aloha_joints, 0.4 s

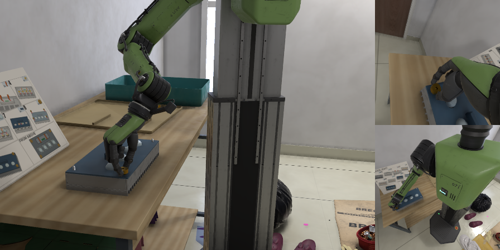R joints -27 42 109 -71 86, 314 -440 69, 0 0 -100, 47 -88 0, 4, tips 2 33 124, 27 59 125, 6 45 69, -10 42 62. Torso joints 843. Base. Camera 1254 -411 461, -95 14 -28, 14 99 2
[-0.472, 0.739, 1.901, -1.235, 1.498, 0.04, 0.002, 0.033, 0.124, 0.027, 0.059, 0.125, 0.006, 0.045, 0.069, -0.010, 0.042, 0.062, 0.843, 0.000, 0.000, 0.000]

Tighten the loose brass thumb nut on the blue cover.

[-0.472, 0.738, 1.900, -1.235, 1.498, 0.00, 0.016, 0.039, 0.122, 0.018, 0.055, 0.122, 0.006, 0.045, 0.068, -0.010, 0.042, 0.062, 0.843, 0.000, 0.000, 0.000]
